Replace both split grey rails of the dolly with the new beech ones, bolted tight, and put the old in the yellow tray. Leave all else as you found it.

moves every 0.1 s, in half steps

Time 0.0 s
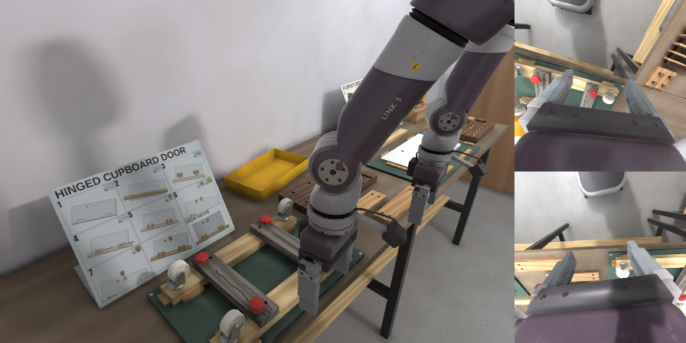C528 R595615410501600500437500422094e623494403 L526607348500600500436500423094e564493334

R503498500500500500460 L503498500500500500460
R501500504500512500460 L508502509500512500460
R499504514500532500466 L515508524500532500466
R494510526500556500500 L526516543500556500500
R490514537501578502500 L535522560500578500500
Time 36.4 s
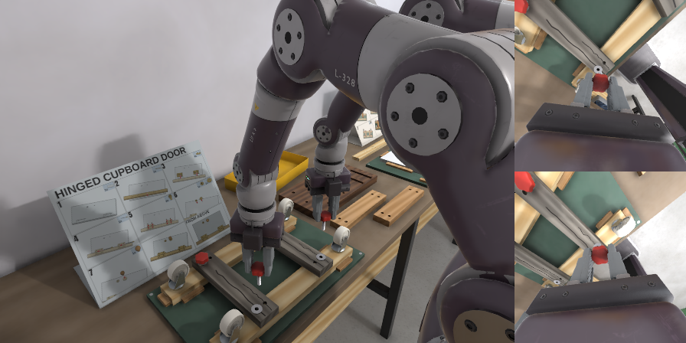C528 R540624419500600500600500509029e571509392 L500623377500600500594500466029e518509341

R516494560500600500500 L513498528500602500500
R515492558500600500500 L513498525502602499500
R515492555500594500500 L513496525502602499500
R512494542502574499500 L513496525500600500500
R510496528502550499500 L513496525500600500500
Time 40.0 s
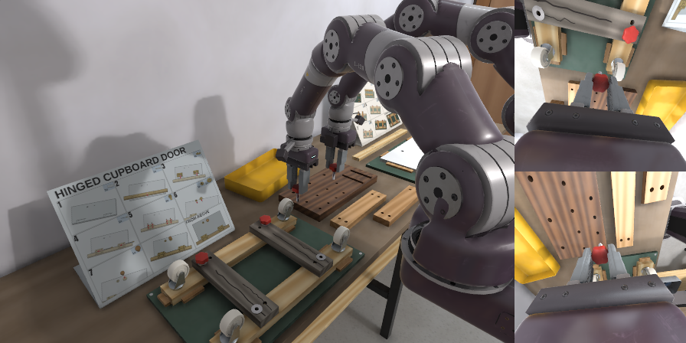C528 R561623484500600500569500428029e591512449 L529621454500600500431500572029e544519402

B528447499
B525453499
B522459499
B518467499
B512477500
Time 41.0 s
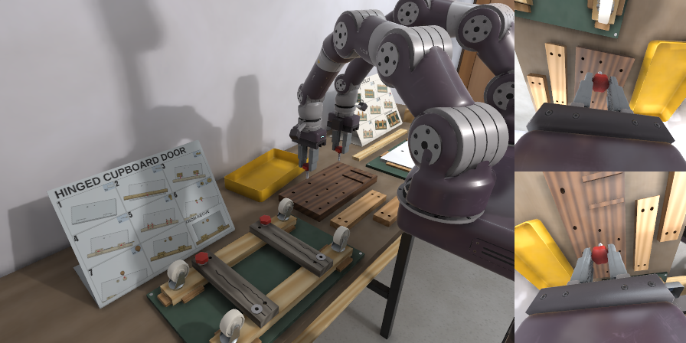C528 R571622513500600500569500428029e601512478 L539621483500600500431500573029e554519432

hold
hold
hold
hold
R500516497 L500516497
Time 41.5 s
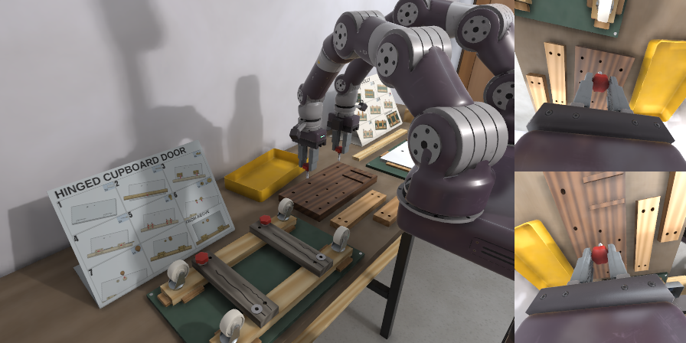C528 R571622513500600500569500428029e601512479 L539621483500600500431500573029e554519432

R500536497 L503536500
R500554500 L504556505
R500560500 L504562505
R502552499 L503552500
R502534496 L500534497
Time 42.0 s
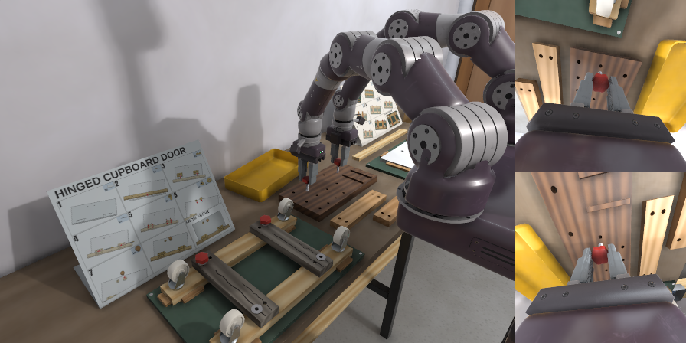C528 R571636514500600499569500428029e598522482 L540635485500600499431501573029e553530436

R502516496 L502516496
L502504496
R500498497
hold
hold
hold
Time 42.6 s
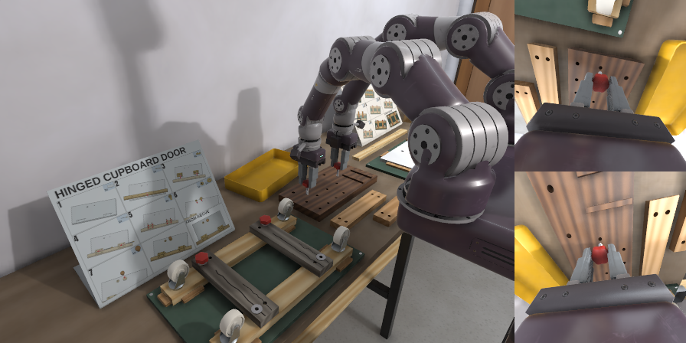C528 R571638513500600500569500428029e598524483 L540637484500600500431500573029e553531436

hold
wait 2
R500518497502500499500 L500518497
R500538497 L499538498
R499540498 L499538498
R499528498 L499528498
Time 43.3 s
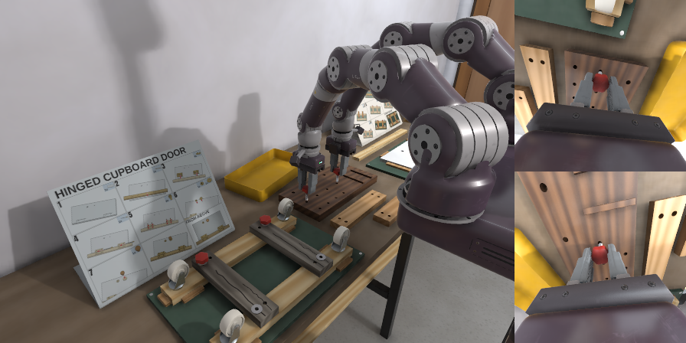C528 R571645513501600500569500428029e597529484 L540644484500600500431500573029e553537438

R500512497 L500512497
R502502496 L502502496
hold
hold
R502508499 L500508497
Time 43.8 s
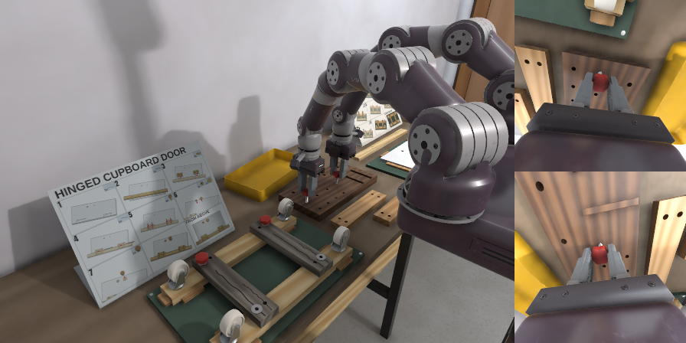C528 R571647513500600501569500428029e596531484 L540646484500600500431500573029e553538438

R502518499 L500518497
R500520497 L500522497
R500518497 L500518497
L500508497
R500502497500500500514 L500502497501500502514
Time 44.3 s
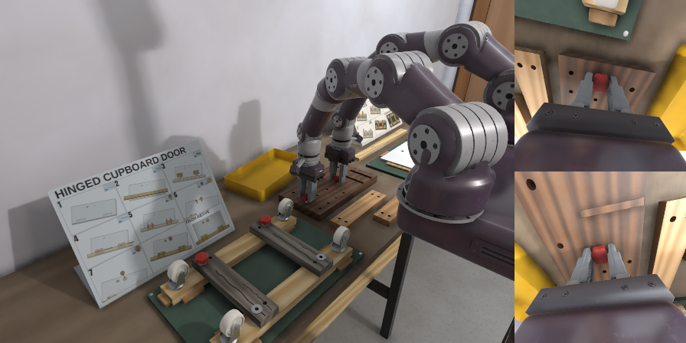C528 R571652513500600500569500428029e596535485 L540651484500600500431500573029e553542438

hold
hold
hold
hold
hold
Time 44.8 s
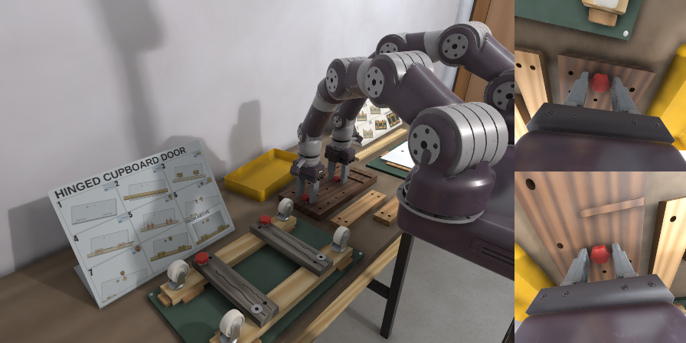C528 R571652513500600500569500428043e596535485 L540651484499600500431499573043e553542438

hold
hold
R500474497 L500472497
R500452500500504500500 L495446497
R500442503500528500500 L468430487
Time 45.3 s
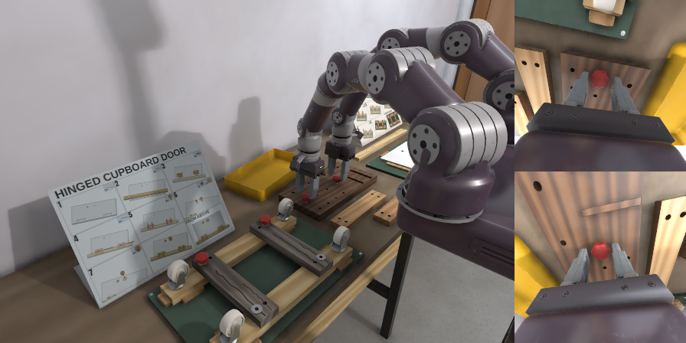C528 R571647514500600500568500427043e596531484 L539645484499600500431499573043e553537438

R501444507500556500503 L438428476499502498503
R496460511500576500500 L412438470499508498500
R491482508499588498500 L398456463500520500500
R481490503499594498500 L393474457500542500500
R475490495500596500500 L396486454500562500500
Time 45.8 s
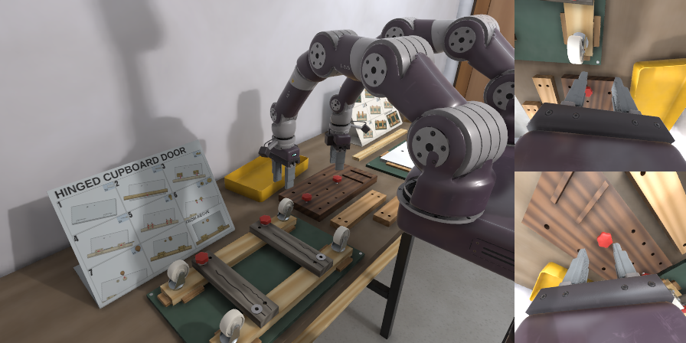C528 R569638516501600500504500400046e597526483 L516632476500600501445500583046e540528430

R473490489500598503500 L417492460500562500500
R471490488498596501500 L446496470498546501500
R471490490498596501500 L473498484500526503500
R471492490500596500500
R471492490500596500500
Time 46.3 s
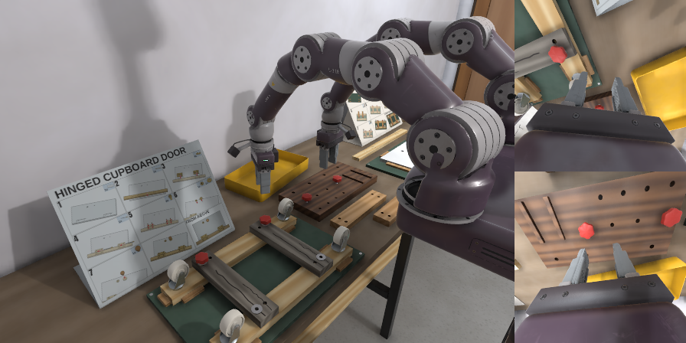C528 R561636514501600500424500436046e593526481 L503631470500600500477500597046e533528426

R470490489498598501500
R470490489500596503500
R471490490501596502500
R471490490500596500500
R471492490498596501500
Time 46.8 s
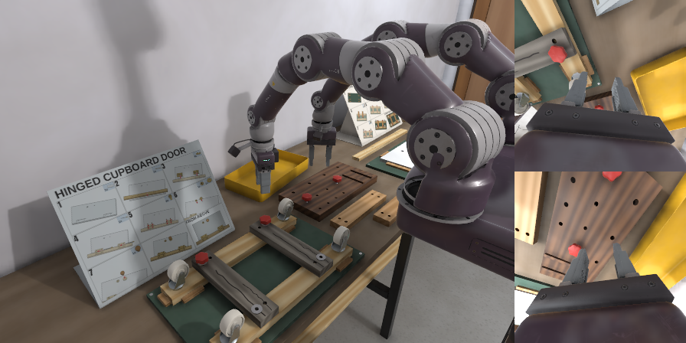C528 R552634511501600500402501522046e589528478 L503631470500600500477500597046e533528426

R471490490500596503500
R471490488498596501500
R471490490500594500500
R474492491500588500500
R479494491501570502500
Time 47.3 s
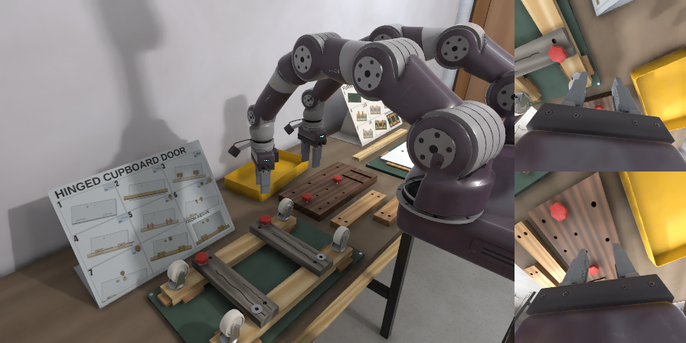C528 R544632509500600500455501589046e586529476 L503631470500600500477500597046e533528426

R485494494501550502500
R493494498500526500500 L502498499
hold
R502498499
hold
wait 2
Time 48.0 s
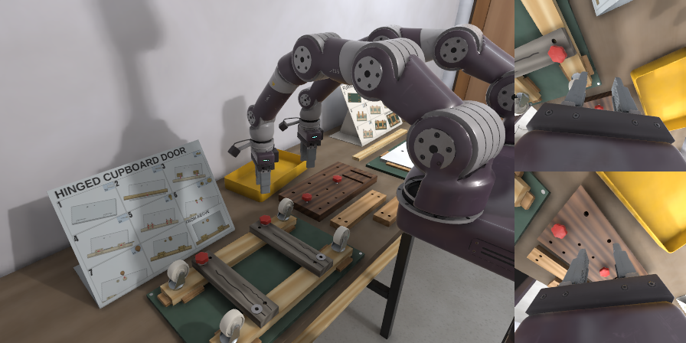C528 R542632508500600500477500597046e585530475 L503631470500600500477500597046e533528426

R503498497
R504498499
hold
hold
hold
B499503500
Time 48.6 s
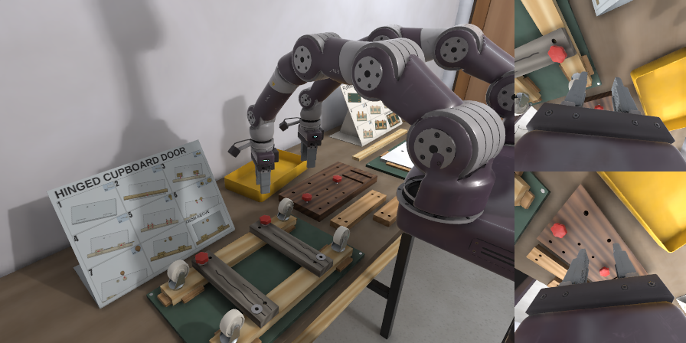C528 R542632508500600500476500597046e585530475 L503631470500600500477500597046e533528426

B497510500
B494521500
B491533500
B488543500
B486551501
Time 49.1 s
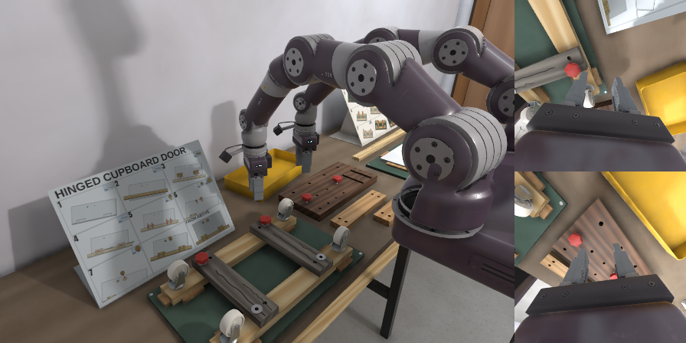C528 R535632497500600500476500597046e578529463 L496631458500600500477500597046e525528413

B484557501
B483561501
B483562500
B483563500
B483559501
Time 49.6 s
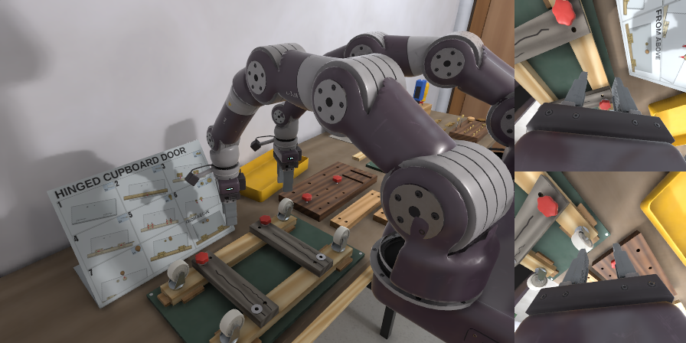C528 R518632467500600500476500597046e560530434 L478631429500600500477500597046e508528385

B485554501
B487548501
R504500502 B489539500
B492528500
B495517500
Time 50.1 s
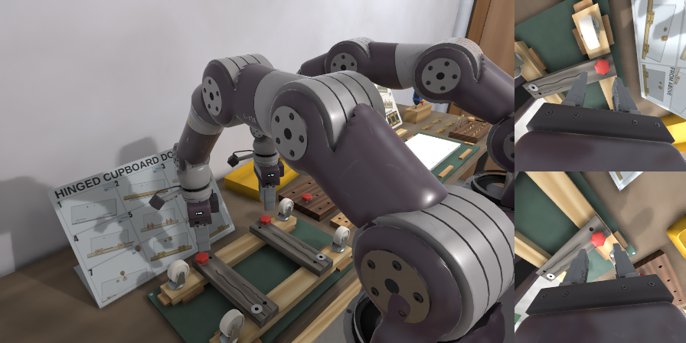C528 R504632445500600500476500597046e548530413 L465631407500600501477499597046e495528363

hold
hold
hold
hold
hold
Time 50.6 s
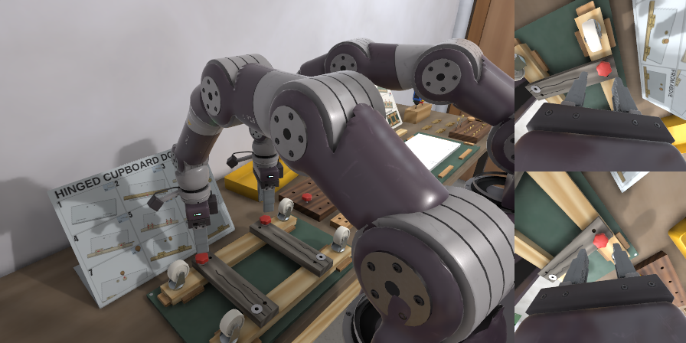C528 R504632445500600500476500597046e547530412 L465631406500600500477500597046e494528362

hold
hold
hold
R501516502500500500497 L500516506500500500497
R501534502 L496534508
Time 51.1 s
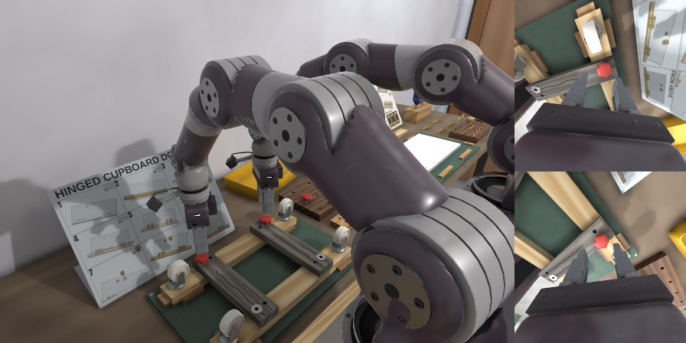C528 R504633445500600500476500597043e546531412 L465632406500600500477500597043e494530362

R500548503 L496548508
R498552501 L498552507
R502546499 L500546503
R503532497 L500532500
R503516497 L502516499
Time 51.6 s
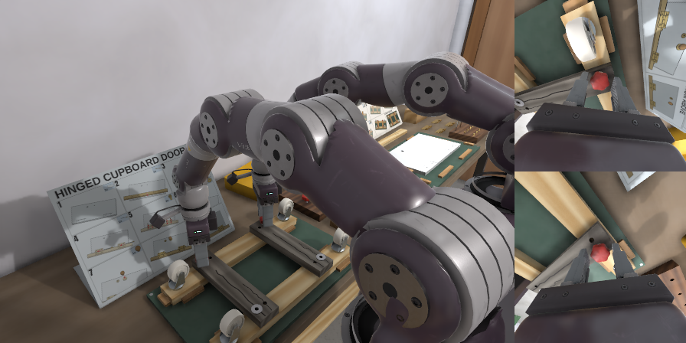C528 R504646445501600500476501597043e545541413 L464645408500600500477500597043e493541364

hold
hold
hold
R502498499500500500460 L500498497500500500460
R502498499500500500460 L500498497500500500460
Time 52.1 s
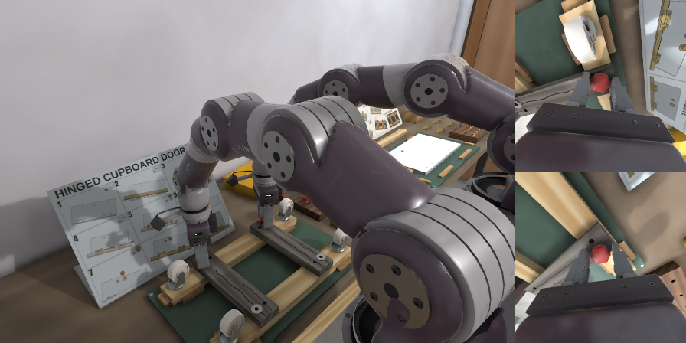C528 R504646445500600500476500597030e545542413 L464645408500600500477500597029e493542364

R502498499501500502470 L502498499500500500471
hold
hold
hold
R502498499500454500500 L502498499500450500500
R502498499500406500500 L502498499500402500500
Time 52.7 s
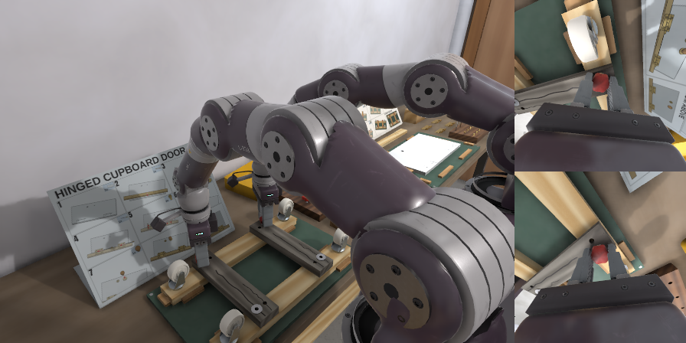C528 R504646445500600500464500593029e545542413 L464645408500600500463500593029e493542364

R502498499500386500500 L502498499500382500500
R502498499501386502500 L502498499498382501500
R502498499501384502500 L502498499498382501500
R502498499501386502500 L502498499500384500500
R502498499501386502500 L503498497500382500500
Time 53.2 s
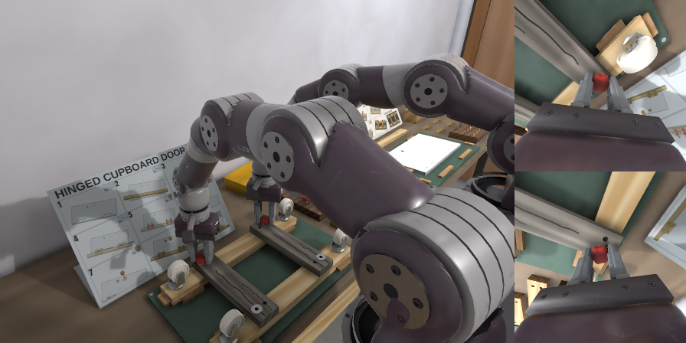C528 R504646445500600499401500512029e545542414 L463645408500600500400500509029e493542364

R502498499503386500500 L503498497500384500500
R502498499503384500500 L503498497500384500500
R502498499501386502500 L503498497499384498500
R502498499501388502500 L503498497499384498500
R502498499501386502500 L503498497500382500500
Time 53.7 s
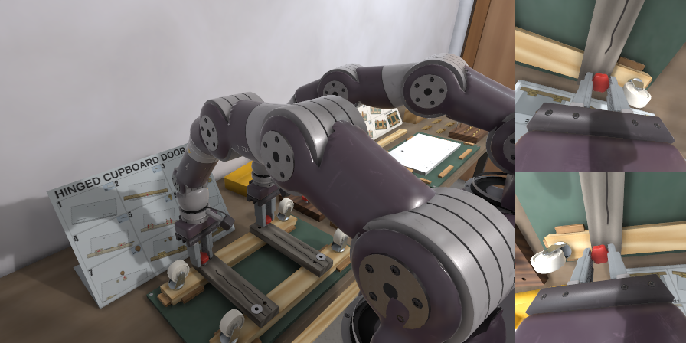C528 R504646445501600499442500418029e545542414 L463645408500600500447500415029e493542364

R502498499501386502500 L503498497500384500500
R502498499501384502500 L504498499500382500500
R502498499501388502500 L504498499500384500500
R502498499501388502500 L504498499500384500500
R502498499501388502500 L503498500500384500500
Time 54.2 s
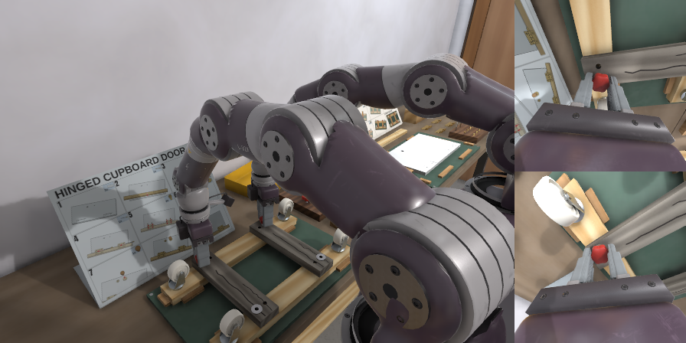C528 R504646445501600500544499410029e545542413 L463645408500600500552500414029e493542364

R502498499501386502500 L503498500500382500500
R502498499501384502500 L503498500500382500500
R502498499501386502500 L503498500500384500500
R502498499501386502500 L503498500500384500500
R502498499501388502500 L503498500500392500500
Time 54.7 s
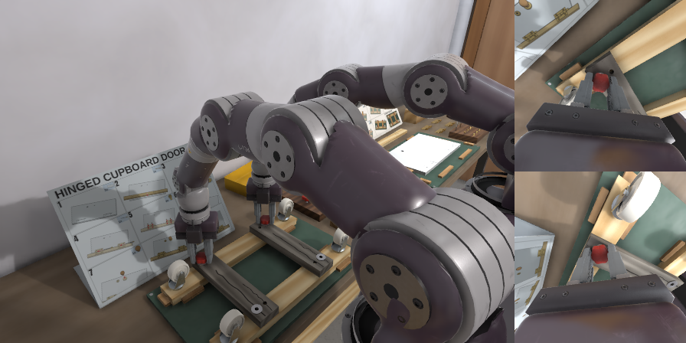C528 R504646445501600500600499497029e545542413 L464645408500600500600500508029e493542364

R502498499501386502500 L503498500500432500500
R502498499501394502500 L503498500500476500500
R502498499500432503500
hold
hold
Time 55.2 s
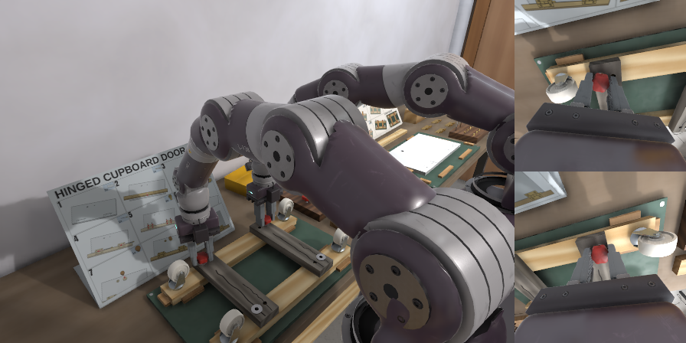C528 R504646445501600500577499564029e545542413 L464645408500600500593500538029e493542364

hold
R502498499500500503512 L503498500500500500512
hold
L503498500500502500500
R502496499500500500500
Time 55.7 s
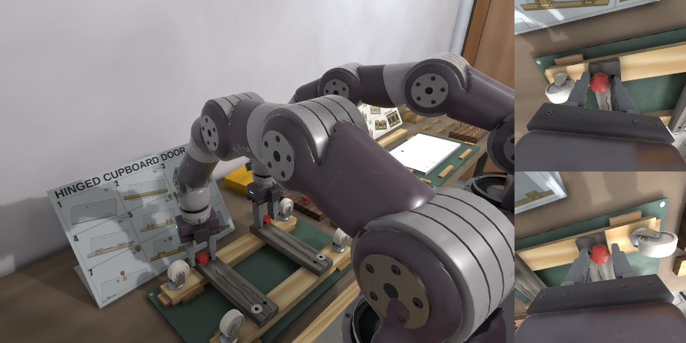C528 R504646445500600500577500564041e545541413 L464645408500600500593500538041e493542364

R502496499500526500500 L499498498500526500500
R500498497500572500500 L499498498500572500500
R502498499500604500500 L502498499500604500500
R502498499500614500500 L503498497500614500500
R502498499498616501500 L503498497500616500500
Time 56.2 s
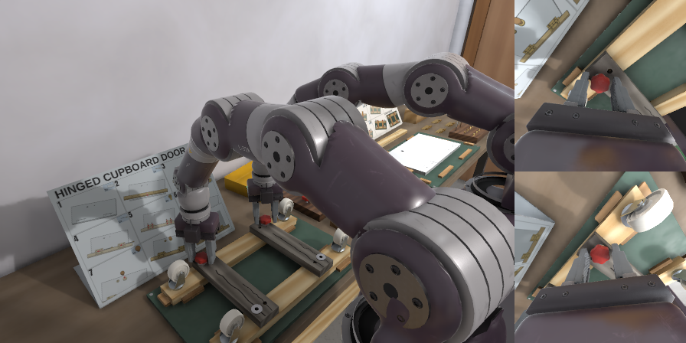C528 R504646445500600500600500501041e545541413 L464645408500600500596500471041e493542365

R503498497498616501500 L502496499502616499500
R503498497500616500500 L502496499502616499500
R502498499500616500500 L500498497500616500500
R502498499500616500500 L500498497500616500500
R502498499498614501500 L502498499500614500500
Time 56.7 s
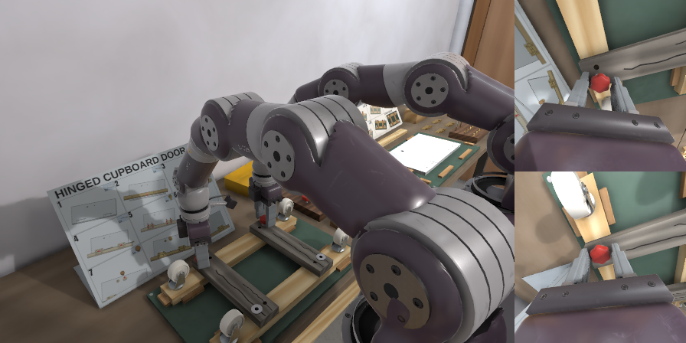C528 R504646445500600500547500412041e545541413 L464645408500600500518500402041e493542364

R502498499498614501500 L502498499500616500500
R502498499500614500500 L502498499500614500500
R502498499499616498500 L502498499500616500500
R502498499498616501500 L502498499500616500500
R502498499498618501500 L503498497500618500500
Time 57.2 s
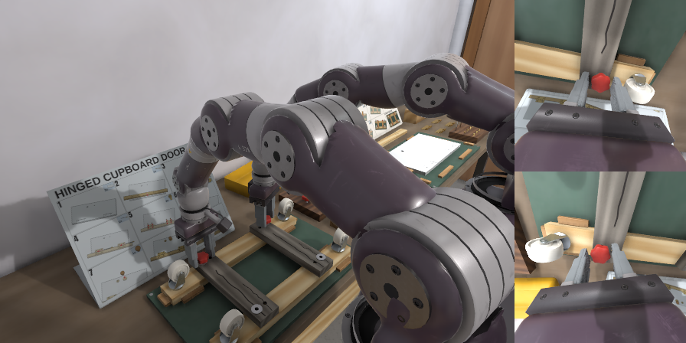C528 R504646445500600500443500418041e545542413 L464645408500600500421500439041e493542364

R503498497498614501500 L503498497500614500500
R503498497500616500500 L500498497500614500500
R502498499500616500500 L500498497500614500500
R500498497498616501500 L502498499500616500500
R502498499498614501500 L502498499500616500500
